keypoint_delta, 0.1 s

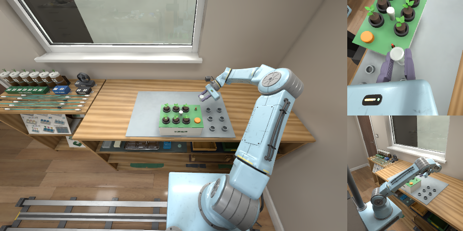R 169 522 578, -78 55 -29, -45 -18 87, 24. Base. Camera 698, 0 78 63, 100 0 0

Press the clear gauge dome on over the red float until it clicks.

R494499482480477510495486497
